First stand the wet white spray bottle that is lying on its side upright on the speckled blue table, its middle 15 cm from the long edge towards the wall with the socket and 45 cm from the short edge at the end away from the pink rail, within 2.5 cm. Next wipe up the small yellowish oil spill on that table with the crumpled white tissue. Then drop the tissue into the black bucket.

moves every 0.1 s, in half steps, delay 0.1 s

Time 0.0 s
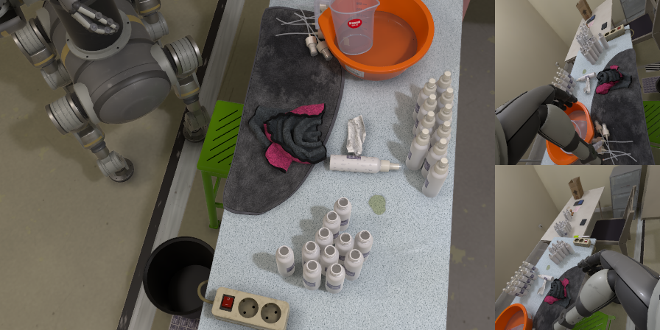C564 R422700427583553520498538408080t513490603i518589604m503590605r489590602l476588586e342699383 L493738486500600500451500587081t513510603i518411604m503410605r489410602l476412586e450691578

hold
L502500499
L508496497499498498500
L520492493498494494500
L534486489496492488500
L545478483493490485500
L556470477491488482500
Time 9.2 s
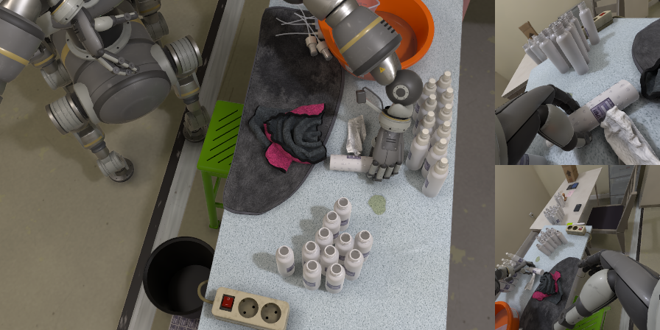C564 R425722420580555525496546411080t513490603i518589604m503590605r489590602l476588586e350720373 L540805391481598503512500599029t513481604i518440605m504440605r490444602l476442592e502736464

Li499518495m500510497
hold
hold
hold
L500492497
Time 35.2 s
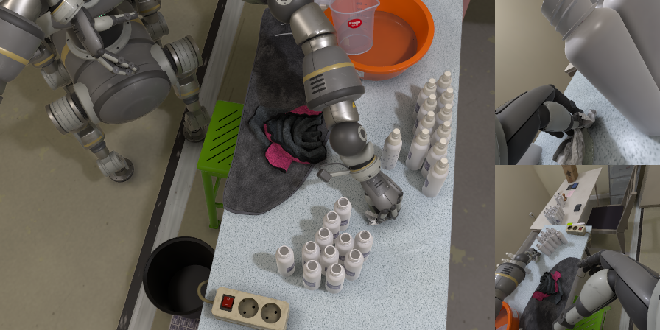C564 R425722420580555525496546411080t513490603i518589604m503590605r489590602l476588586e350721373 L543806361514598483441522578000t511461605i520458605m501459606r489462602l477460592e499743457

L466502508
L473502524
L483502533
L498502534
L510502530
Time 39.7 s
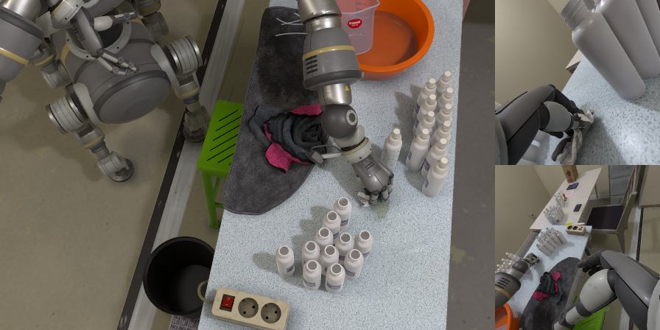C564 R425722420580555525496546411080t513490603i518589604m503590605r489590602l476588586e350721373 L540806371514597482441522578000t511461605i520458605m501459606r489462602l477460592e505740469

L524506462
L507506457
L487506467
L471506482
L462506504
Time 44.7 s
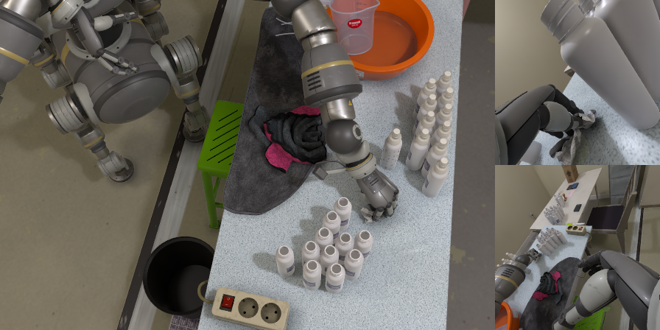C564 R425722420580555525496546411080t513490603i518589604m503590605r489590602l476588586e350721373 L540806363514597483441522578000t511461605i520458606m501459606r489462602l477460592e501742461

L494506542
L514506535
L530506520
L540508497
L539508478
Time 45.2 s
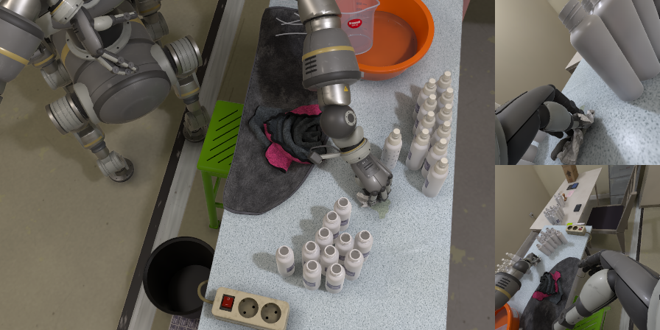C564 R425722420580555525496546411080t513490603i518589604m503590605r489590602l476588586e350721373 L540806371514597482441522578000t511461605i520458605m501459606r489462602l477460592e505740469

L528506464
L514506459
L493506465
L475508477
L463506498
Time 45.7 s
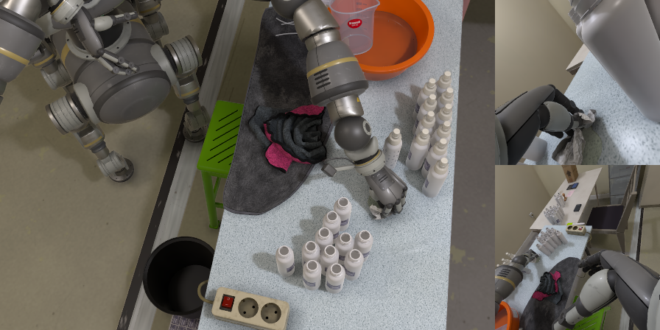C564 R425722420580555525496546411080t513490603i518589604m503590605r489590602l476588586e351721373 L545806364514598483441522578000t511461605i520458605m501459606r489462602l477460592e500743459

L461508518
L471508535
L483506543
L503506540
L520506530
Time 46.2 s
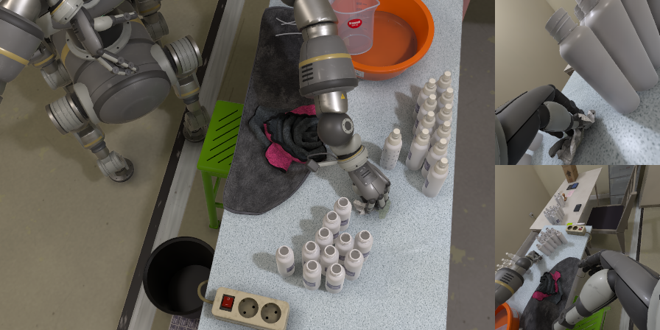C564 R425722420580555525496546411080t513490603i518589604m503590605r489590602l476588586e350721373 L537806368514597482441523578000t511461605i520458606m501459606r489462602l477460592e504739466

L535508509
L543508490
L535508470
L522506460
L502506460
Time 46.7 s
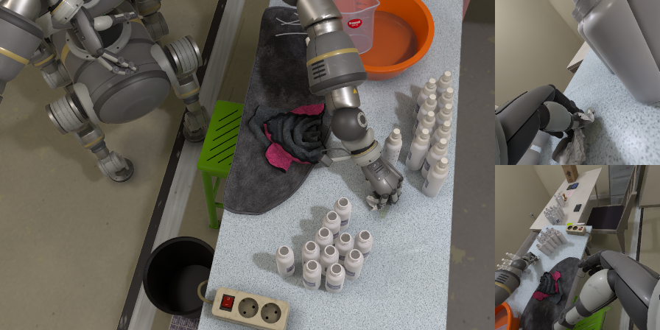C564 R425722420580555525496546411080t513490603i518589604m503590605r489590602l476588586e350721373 L544806369514597483441522578000t511461605i520458605m501459606r489462602l477460592e503740464

L486508468
L469508486e498506497
L459508506e513502523
L465508527e520496540
L474506538
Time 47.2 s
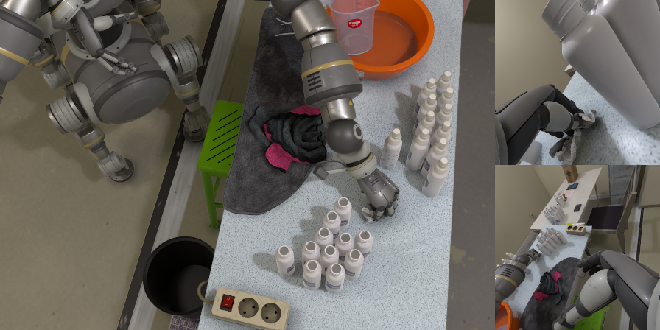C564 R425722420580555525496546411080t513490603i518589604m503590605r489590602l476588586e350721373 L540806363514597483441522578000t511460604i520458606m501459606r489462602l477460592e501742460

L484498528
L496488511
L512478496
L526472488
L534476482
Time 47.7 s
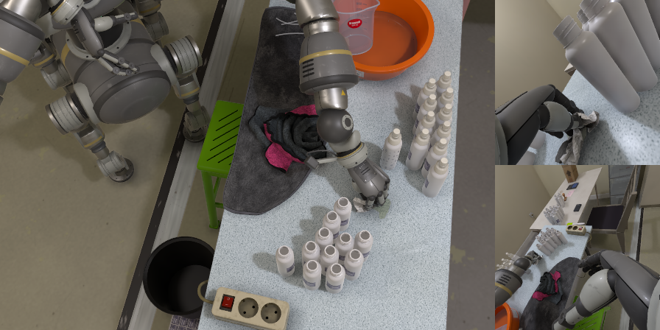C564 R425722420580555525496546411080t513490603i518589604m503590605r489590602l476588586e350721373 L537803368514598483441522578000t511461605i520458605m501459606r489462602l477460592e504739467

L540482480
L535488480
L529490485
L517494492
hold
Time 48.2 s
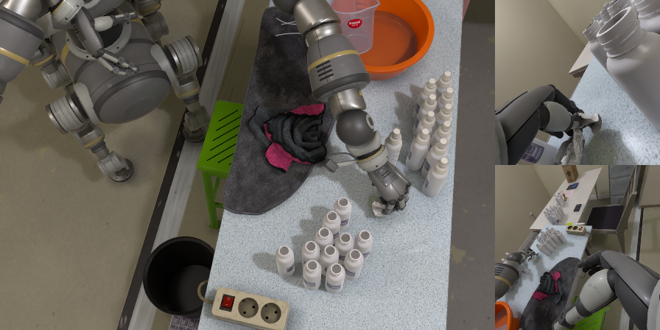C564 R425722420580555525496546411080t513490603i518589604m503590605r489590602l476588586e350721373 L547798363514598483441522578000t511461605i520458605m501459606r489462602l477460592e501740460

hold
hold
hold
hold
hold
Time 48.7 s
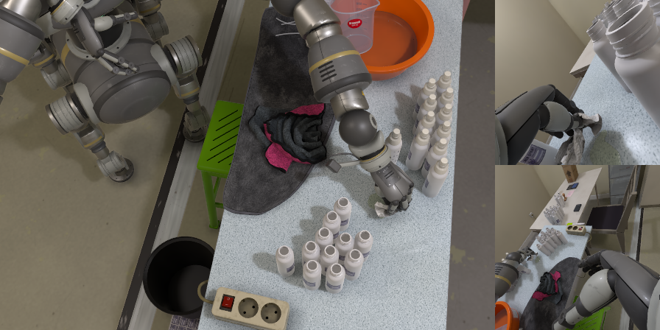C564 R425722420580555525496546411080t513490603i518589604m503590605r489590602l476588586e350721373 L547798363514598483441522578000t511461605i520458605m501459606r489462602l477460592e500740459

hold
L495510509500494500500
L489520519500488500500
L490528523500484500500
L490530523500484500500
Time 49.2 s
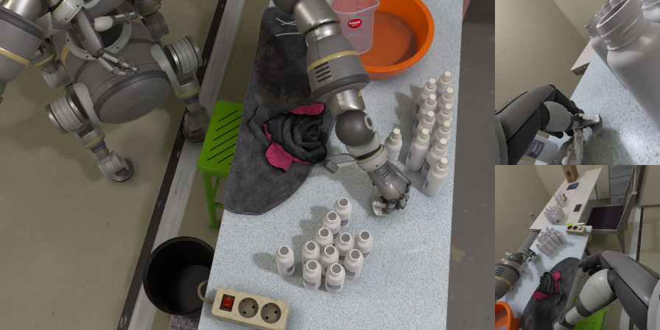C564 R425722420580555525496546411080t513490603i518589604m503590605r489590602l476588586e350721373 L546800364515598483439522576000t511461605i520458606m501459606r489462602l477460592e501739461

L494526515500490500500
L496520505
L487512500
L477504500
L476504511
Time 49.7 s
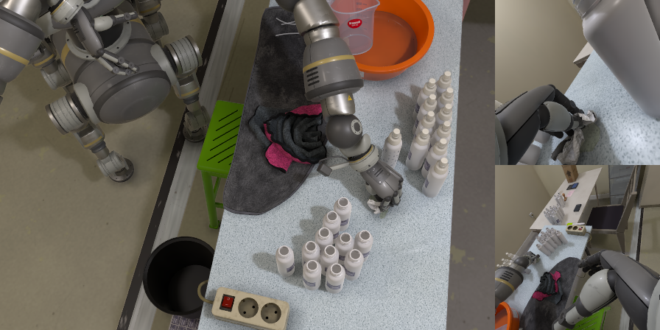C564 R425722420580555525496546411080t513490603i518589604m503590605r489590602l476588586e350721373 L544806368516597484432522570000t511461605i520458606m502459606r489462602l477460592e502740462

L481504522
L495504526
L509504521
L522504509
L526504495
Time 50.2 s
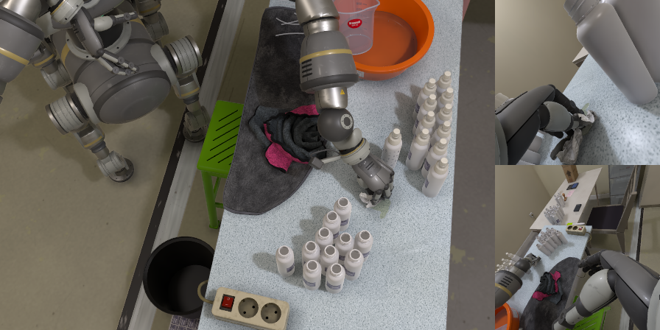C564 R425722420580555525496546411080t513490603i518589604m503590605r489590602l476588586e350721373 L541806372516597484432522570000t511461605i520458606m502459606r489462602l477460592e504738468

L521504481
L510504474
L493504478
L480504487
L474504502
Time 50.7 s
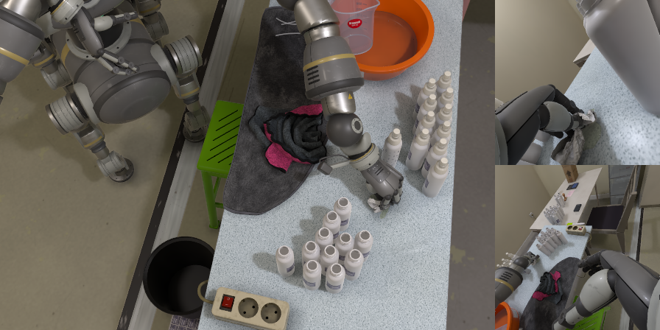C564 R425722420580555525496546411080t513490603i518589604m503590605r489590602l476588586e350721373 L544806368516597485432522570000t511461605i520458606m502459606r489462602l477460592e502740463

L477504515
L488504524
L502504526
L517504515
L527504502
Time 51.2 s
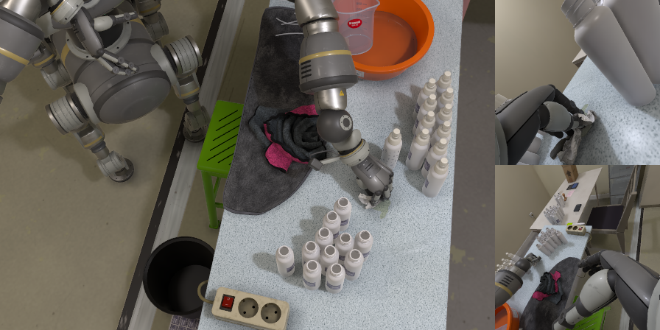C564 R425722420580555525496546411080t513490603i518589604m503590605r489590602l476588586e350721373 L540806372516597484432522570000t511461605i520458606m502459606r489462602l477460592e504738467

L525504486
L516504475
L500504474
L487504483
L478504497
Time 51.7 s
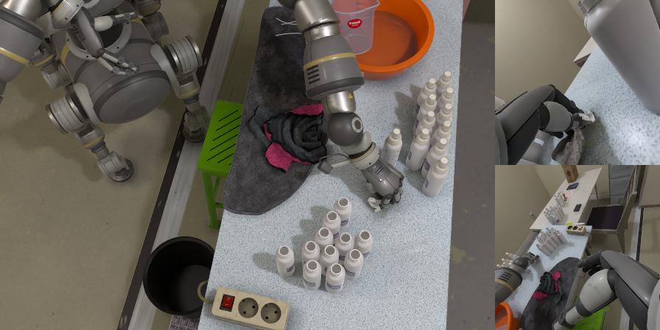C564 R425722420580555525496546411080t513490603i518589604m503590605r489590602l476588586e350721373 L545806369516598485432522570000t511461605i520458606m502459606r489462602l477460592e502739463

L473504508
L482504519
L495504526
L511504521
L523504510
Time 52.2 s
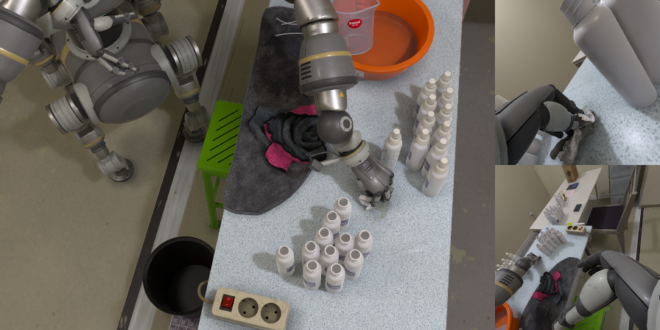C564 R425722420580555525496546411080t513490603i518589604m503590605r489590602l476588586e350721373 L540806371516597484432522570000t511460605i520458606m502459606r489462602l477460592e504738466

L525504493
L521504481
L508504474
L495504476
L481504489
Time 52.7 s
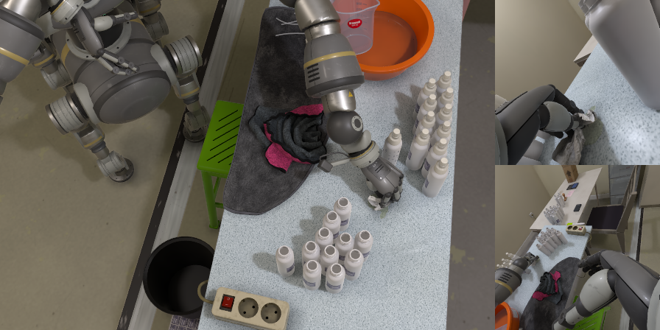C564 R425722420580555525496546411080t513490603i518589604m503590605r489590602l476588586e350721373 L545806369516597485432522570000t511461605i520458606m502459606r489462602l477460592e502739463

L474504502
L478504517
L487504525
L504504525
L517504515
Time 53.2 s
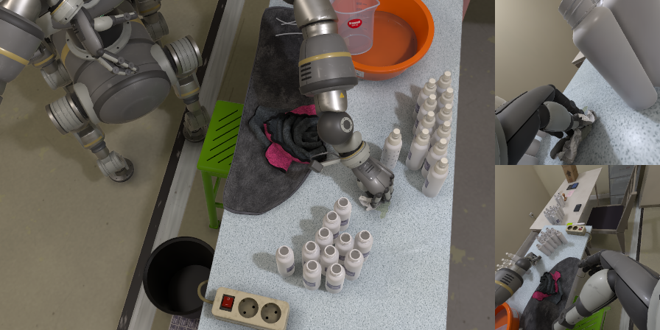C564 R425722420580555525496546411080t513490603i518589604m503590605r489590602l476588586e350721373 L540806371516597484432522570000t511460605i520458606m502459606r489462602l477460592e503738466

L524504499
L525504486
L515504476
L503504475
L497504482
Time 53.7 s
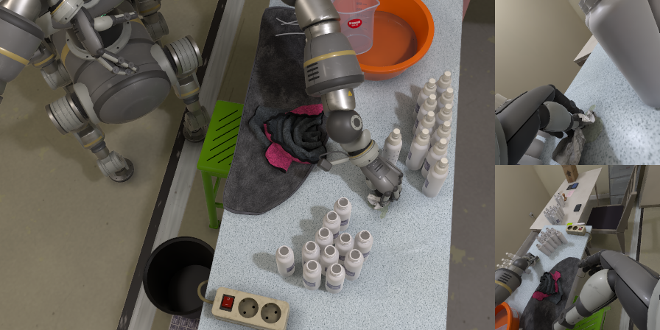C564 R425722420580555525496546411080t513490603i518589604m503590605r489590602l476588586e350721373 L545806370516598485432522570000t511461605i520458606m502459606r489462602l477460592e502739464

hold
hold
L499504498
hold
L489504499
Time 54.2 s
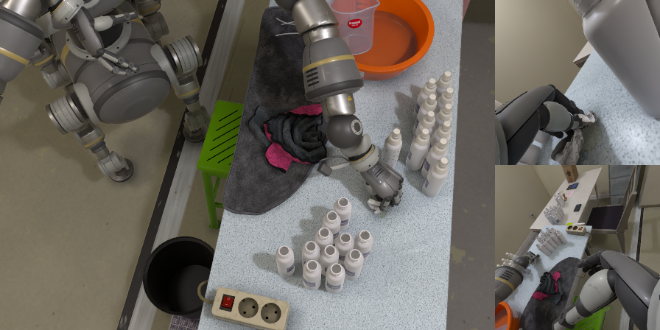C564 R425722420580555525496546411080t513490603i518589604m503590605r489590602l476588586e350721373 L545806368516597485432522570000t511461605i520458606m502459606r489462602l477460592e501739462

L476504501
L474504512
L481504522
L497504525
L511504521
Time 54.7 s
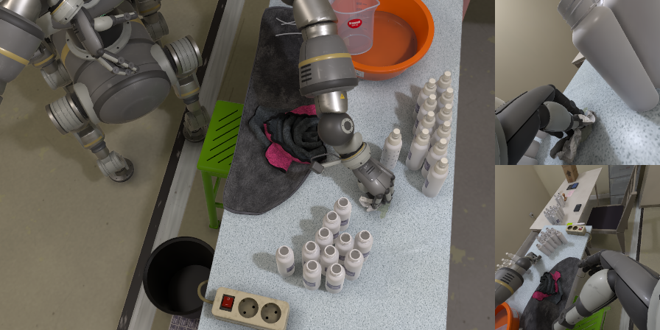C564 R425722420580555525496546411080t513490603i518589604m503590605r489590602l476588586e350721373 L540806370516597484432522570000t511460605i520458606m502459606r489462602l477460592e503737465

L522504506
L527504492
L518504481
L509504475
L493504478
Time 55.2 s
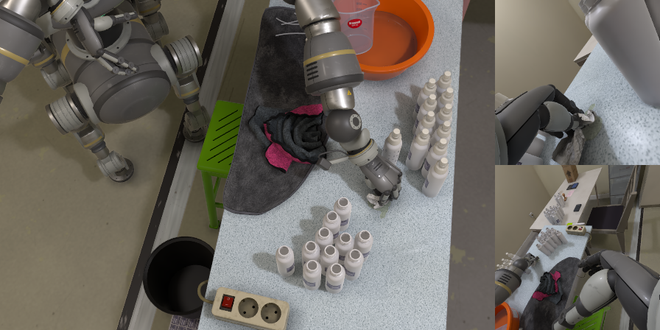C564 R425722420580555525496546411080t513490603i518589604m503590605r489590602l476588586e350721373 L545806371516598485432522570000t511461605i520458606m502459606r489462602l477460592e503738464

L480504487
L472504504
L475504517
L488504524
L504504525
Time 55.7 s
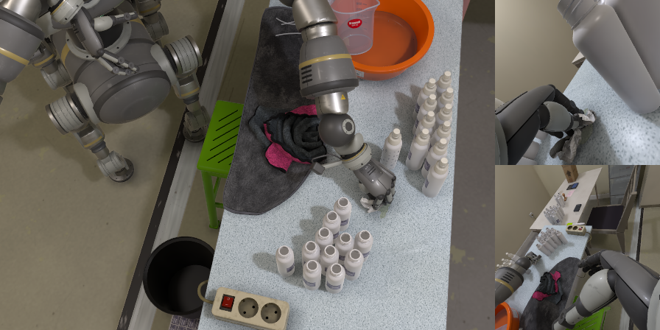C564 R425722420580555525496546411080t513490603i518589604m503590605r489590602l476588586e350721373 L540806369516597484432522570000t511460604i520458606m502459606r489462602l477460592e503737464

L518504514
L526504500
L523504485
L515504476
L499504476
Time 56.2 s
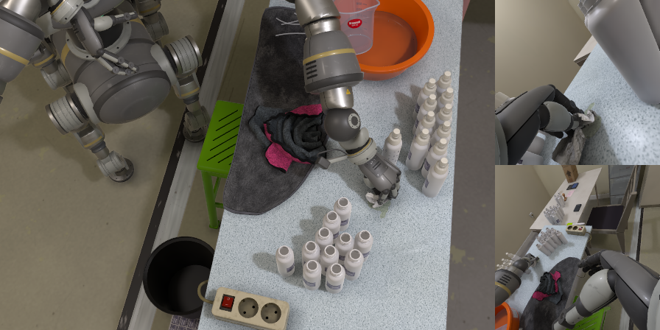C564 R425722420580555525496546411080t513490603i518589604m503590605r489590602l476588586e350721373 L544806372516597484432522570000t511461605i520458606m502459606r489462602l477460592e503738465

L485504484
L475504497
L475504510
L484504522
L495504526
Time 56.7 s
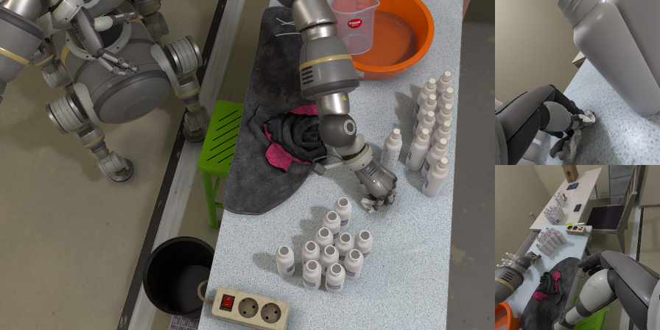C564 R425722420580555525496546411080t513490603i518589604m503590605r489590602l476588586e350721373 L541806369516597485432522570000t511460604i520458606m502459606r489462602l477460592e502737463

L512504519
L523504507
L524504492
L520504480
L506504475
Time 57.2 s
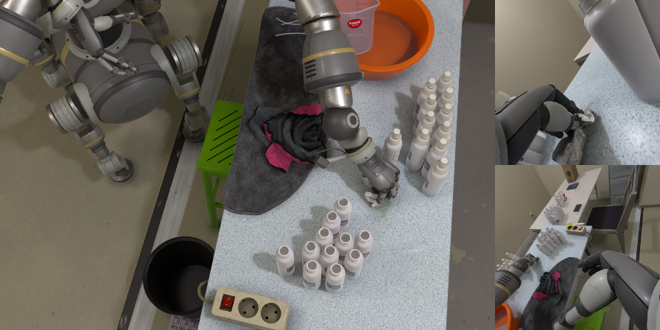C564 R425722420580555525496546411080t513490603i518589604m503590605r489590602l476588586e350721373 L544806372516597484432522570000t511461605i520458606m502459606r489462602l477460592e503737465

L493504478
L479504489
L472504504
L478504517
L490504526
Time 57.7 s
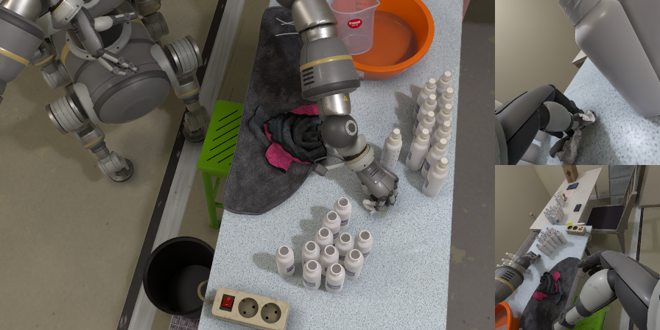C564 R425722420580555525496546411080t513490603i518589604m503590605r489590602l476588586e350721373 L541806368516597485432522570000t511460604i520458606m502459606r489462602l477460592e502737463

L504504522
L517504515
L515496509
L507488502
L507478490
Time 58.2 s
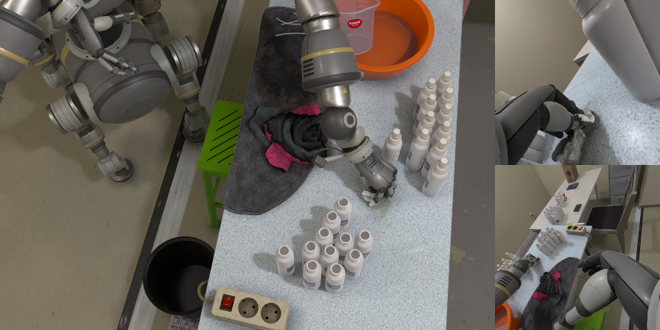C564 R425722420580555525496546411080t513490603i518589604m503590605r489590602l476588586e350721373 L542806373516598485432522570000t511461605i520458606m502459606r489462602l477460592e504736467

L510472480e495500486
L515478471e491512479
L520486464e486522468
L519488465e483518465
L515490476e486512473
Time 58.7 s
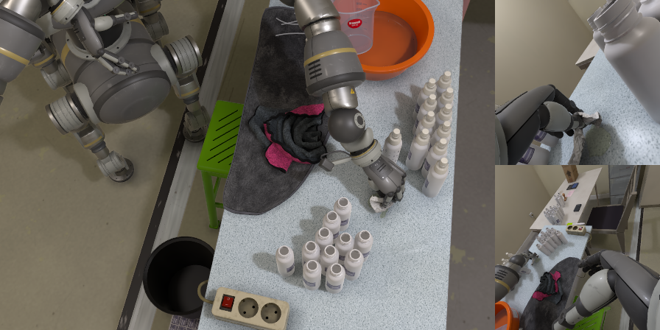C564 R425722420580555525496546411080t513490603i518589604m503590605r489590602l476588586e350721373 L546800367516598485432522570000t511461605i520458606m502459606r489462602l477460592e502738462

L507496487
hold
hold
hold
hold
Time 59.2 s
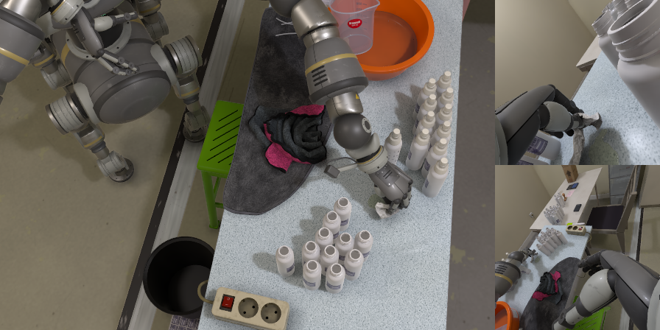C564 R425722420580555525496546411080t513490603i518589604m503590605r489590602l476588586e350721373 L548799363516598485432522570000t511461605i520458606m502459606r489462602l477460592e500739458

hold
hold
hold
hold
L491510495500504500500
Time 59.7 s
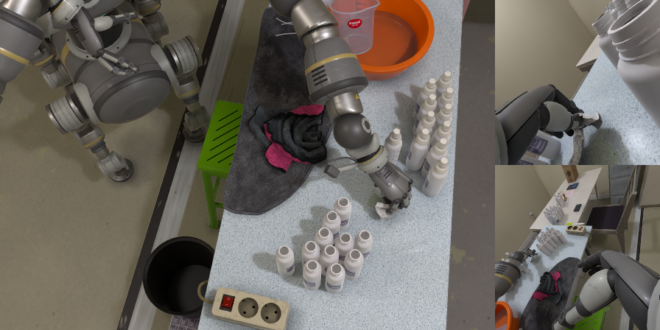C564 R425722420580555525496546411080t513490603i518589604m503590605r489590602l476588586e350721373 L548799364516598485432522570000t511461605i520458606m502459606r489462602l477460592e500739459

L479520489500508500500
L472526484500510500500
L472528484500512500500
L481524489
L492520496
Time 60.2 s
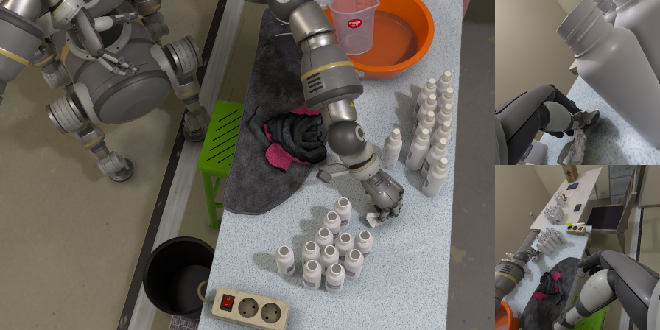C564 R425722420580555525496546411080t513490603i518589604m503590605r489590602l476588586e350721373 L542804360515597483438522575000t511461605i520458605m502459606r489462602l477460592e499742457

L485512504
L472506509
L467506523
L470506536
L485506539
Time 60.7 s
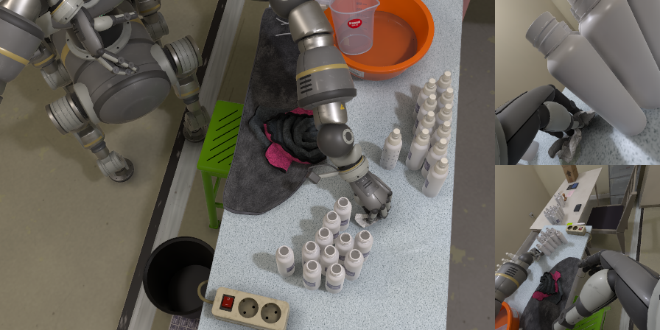C564 R425722420580555525496546411080t513490603i518589604m503590605r489590602l476588586e350721373 L537806362515597483438523575000t511460604i520458606m501459606r489462602l477460592e500740460

L503504533
L521504514
L533504497
L535506476
L528506464
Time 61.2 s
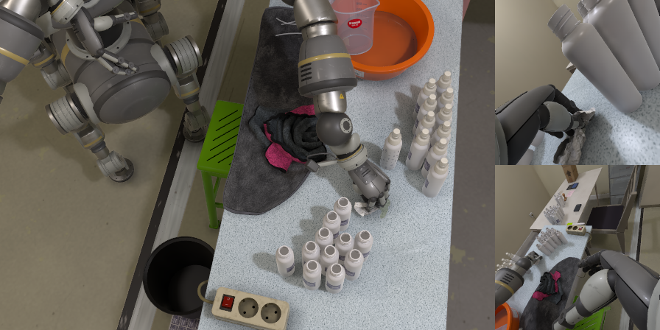C564 R425722420580555525496546411080t513490603i518589604m503590605r489590602l476588586e350721373 L538806367515597483438522575000t511460604i520458605m502459606r489462602l477460592e503739464

L510506464
L494506472
L478506491e500508500
L466506511e515504526
L468506530e522496539
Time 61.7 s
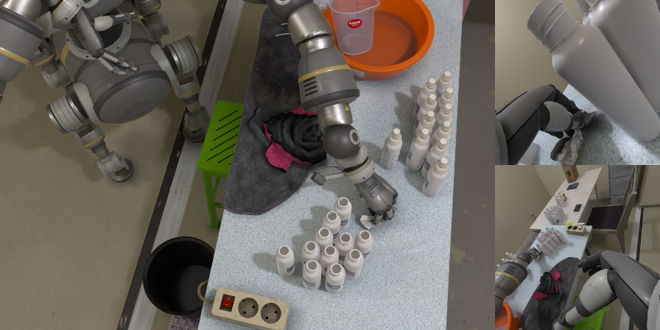C564 R425722420580555525496546411080t513490603i518589604m503590605r489590602l476588586e350721373 L539806360515597483438522576000t511460604i520458606m501459606r489462602l477460592e499742457

L476504538e523492543
L495504536
L514504525
L528504504
L536506485
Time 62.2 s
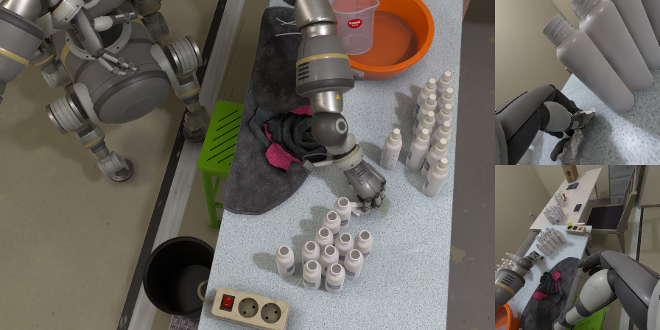C564 R425722420580555525496546411080t513490603i518589604m503590605r489590602l476588586e350721373 L536806368515597483438523575000t511460604i520458605m502459606r489462602l477460592e504740466

L531506468
L521506461
L500506467
L481506482
L470504503
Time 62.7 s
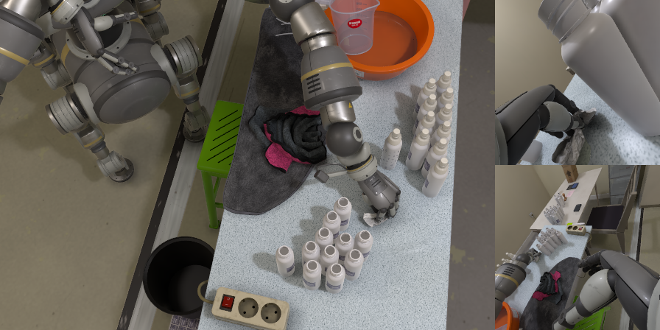C564 R425722420580555525496546411080t513490603i518589604m503590605r489590602l476588586e350721373 L541806361515597483438522575000t511460604i520458606m502459606r489462602l477460592e500743458

L463504521
L472504536
L486504541
L506504531
L523506513
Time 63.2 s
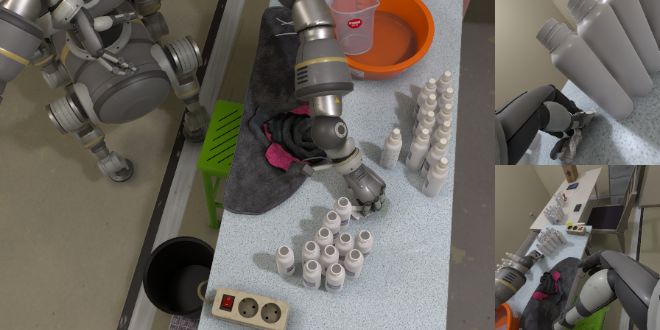C564 R425722420580555525496546411080t513490603i518589604m503590605r489590602l476588586e350721373 L535806366515597483438523575000t511460604i520458606m501459606r489462602l477460592e503740465

L534506492
L536506475
L525506463
L509506463
L489506476
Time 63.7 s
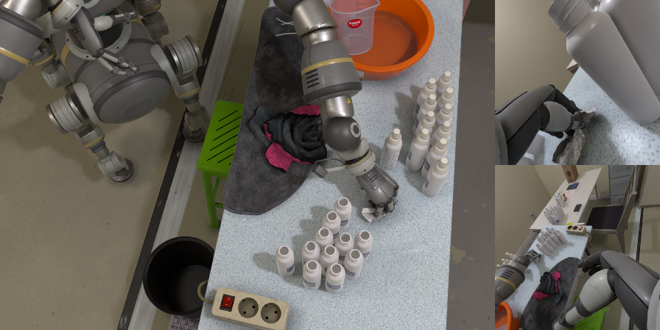C564 R425722420580555525496546411080t513490603i518589604m503590605r489590602l476588586e350721373 L541806363515597483438522575000t511460604i520458605m502459606r489462602l477460592e501742460

L474506492
L465506514
L466506531
L479504539
L496504538
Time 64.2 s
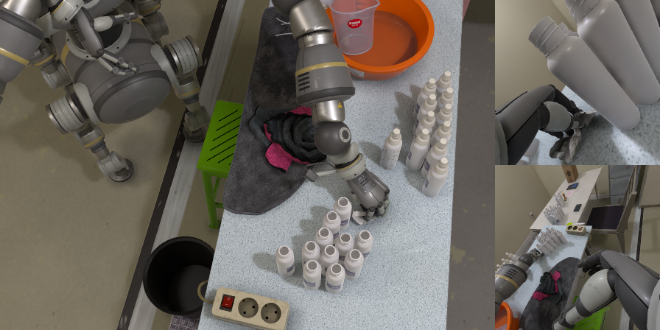C564 R425722420580555525496546411080t513490603i518589604m503590605r489590602l476588586e350721373 L535806363515597483438523575000t511460604i520458606m501459606r489462602l477460592e501740461

L517504522
L529504505
L522504499
hold
hold
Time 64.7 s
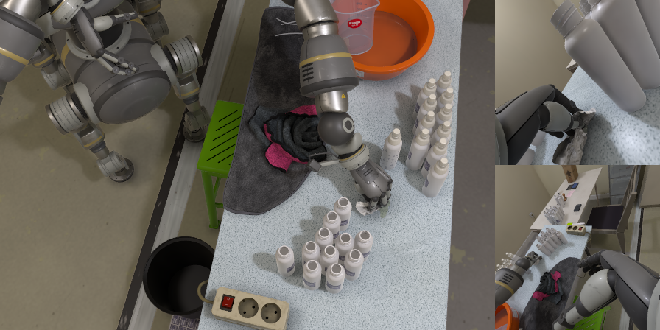C564 R425722420580555525496546411080t513490603i518589604m503590605r489590602l476588586e350721373 L538806368515597483438522575000t511460604i520458605m502459606r489462602l477460592e503739465

hold
hold
L514506482
L524506466
L515504461
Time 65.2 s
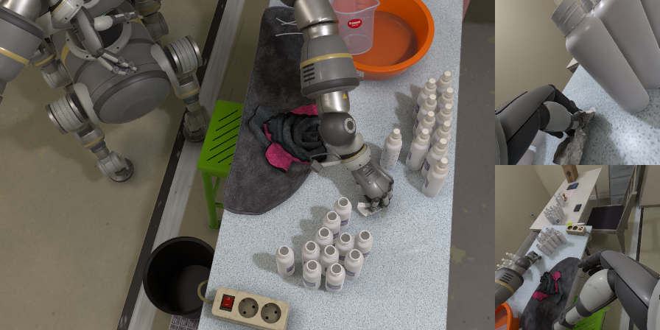C564 R425722420580555525496546411080t513490603i518589604m503590605r489590602l476588586e350721373 L540806366515597483438522575000t511460604i520458605m502459606r489462602l477460592e502740463

L498506468e484522472
L479506486e498516497
L466504506e511502517
L465506524
L472506536
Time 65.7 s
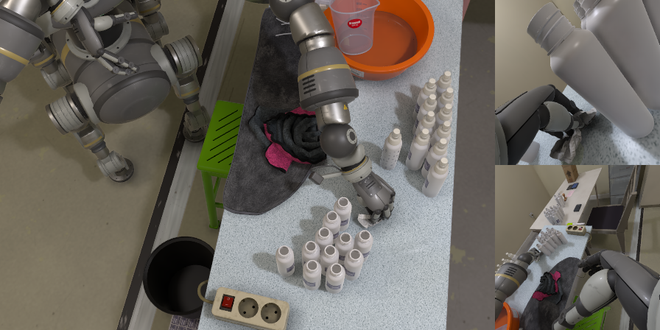C564 R425722420580555525496546411080t513490603i518589604m503590605r489590602l476588586e350721373 L538806361515597483438522575000t511460604i520458606m502459606r489462602l477460592e500743459

L489504539
L508504530
L525504509
L534504489
L534506472
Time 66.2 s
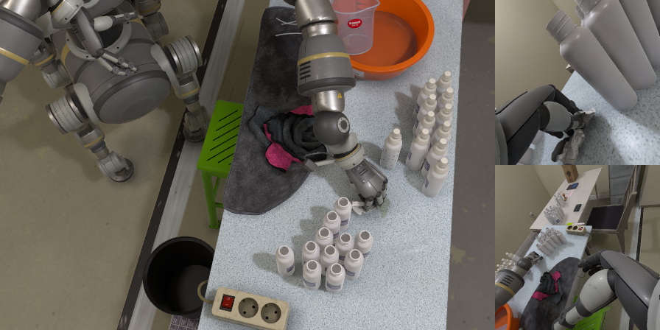C564 R425722420580555525496546411080t513490603i518589604m503590605r489590602l476588586e350721373 L537806368515597483438522575000t511460604i520458605m502459606r489462602l477460592e504741466

L524506462
L504506466
L487506477
L472504496
L464504515
